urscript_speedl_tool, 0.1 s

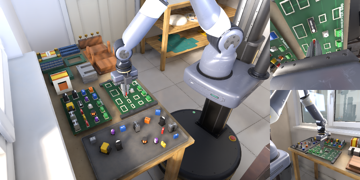R -57 608 682, -1 100 0, 88 1 48, 6. Base. Camera 655, -1 66 75, 100 2 0

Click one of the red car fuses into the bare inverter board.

speedl(in_tool([-0.012, -0.003, 0.008, 0.00, 0.00, 0.00]), a=5)
rq_move(255)
set_base([0.000, 0.000, 0.00])
